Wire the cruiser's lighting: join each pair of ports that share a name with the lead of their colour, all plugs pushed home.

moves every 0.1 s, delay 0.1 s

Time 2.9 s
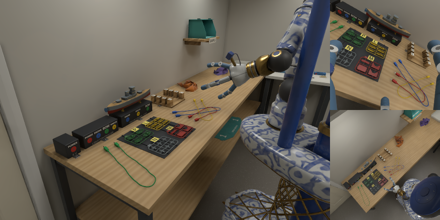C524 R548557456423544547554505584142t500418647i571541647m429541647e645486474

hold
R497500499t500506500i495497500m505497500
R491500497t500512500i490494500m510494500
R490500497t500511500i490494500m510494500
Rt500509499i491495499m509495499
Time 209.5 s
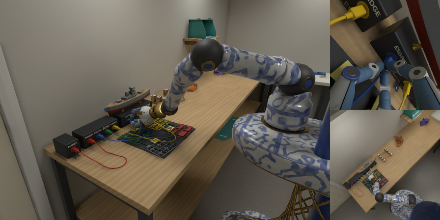C524 R459614487428549548528457586005t500490647i509505647m489506647e531522411

R493498506t500507497i492495496m507496496
R492498507
R492499507
R493498507
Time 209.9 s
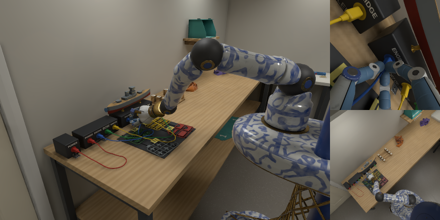C524 R457614488428550548527457586004t500490647i507504646m489505647e531522412

R492499507
R491499508
hold
hold
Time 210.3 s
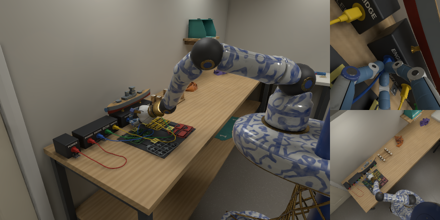C524 R457613488428550548527457586005t500489647i506504646m488505646e531522413

R496499505
R500499503
R502499502
R502499501i495497497
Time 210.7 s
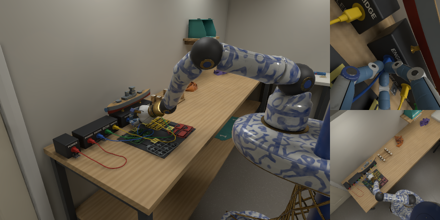C524 R457613488427549548527457586004t500489647i506503646m489505646e531522412

R502499501t500504498i499500499m504499498
Rt500495499i508505500m496503500
Rt500488500i513508501m490506501
Rt500488499i513508501m489506501
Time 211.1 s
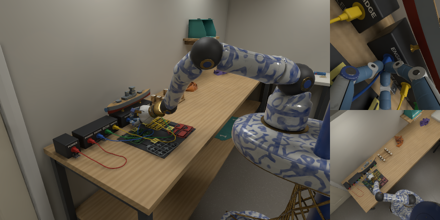C524 R458613488428549548528457586018t500482647i514508646m485509646e531522412

Rt500491500i509505501
Rt500497500
Rm499500500
hold
R501500500
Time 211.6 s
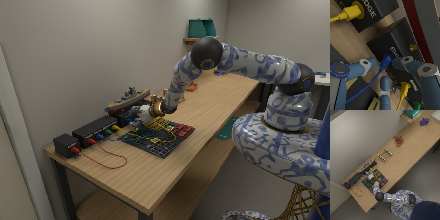C524 R458613488427549548528457586030t500477647i520511647m480511647e531522412

R503499498
R510493493e504494489
R519485487
R528473481499500498500
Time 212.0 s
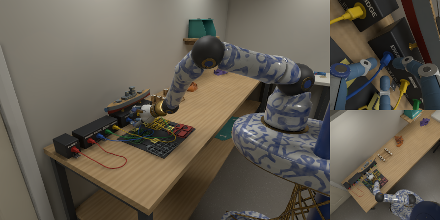C524 R462610485427549548528457586030t500477647i520512647m480511647e533518408

R534462478499500497500
R536455476498500497500
R535453477498500496500e540444487
R530456480498500496500e541450490
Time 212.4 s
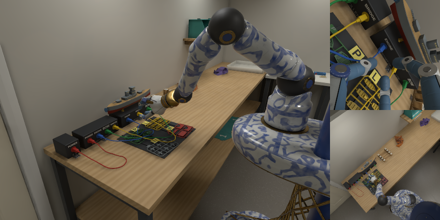C524 R476594476429553547526458587030t500477647i520512647m480511647e546497402

R525462483498501496500e540458494
R518472488498501497500e532469498
R512481492e523480500
R506490496499500499500e512490500
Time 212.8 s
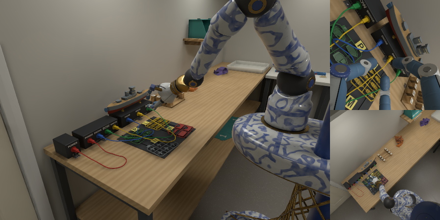C524 R485582470432557546525459588030t500477647i520512647m480511647e559483401

hold
hold
hold
hold
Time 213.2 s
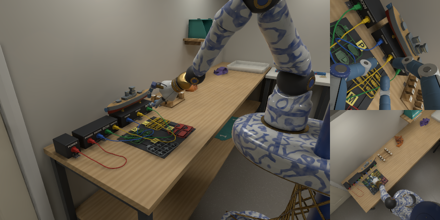C524 R485581470432558545524459588030t500477647i520512647m480511647e560482401

hold
hold
hold
hold
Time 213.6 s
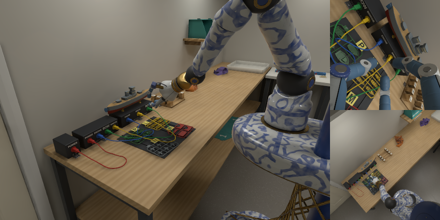C524 R485581470432558545524459588030t500477647i520512647m480511647e560482401

hold
hold
hold
hold
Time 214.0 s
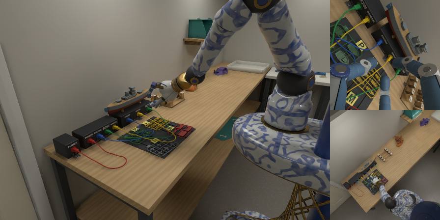C524 R485581470432558545524459588030t500477647i520512647m480511647e560482401

done
